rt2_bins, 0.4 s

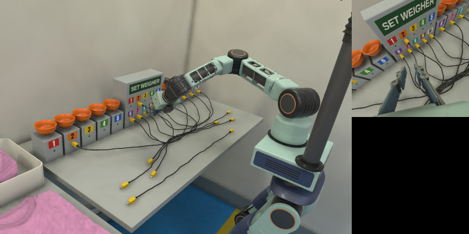R 601 113 955, 65 -28 -71, -40 -92 -1, 28. Camera -142 1078 1518, 49 -76 -42, -81 -58 11

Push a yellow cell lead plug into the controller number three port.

0 108 54 128 128 128 89 203
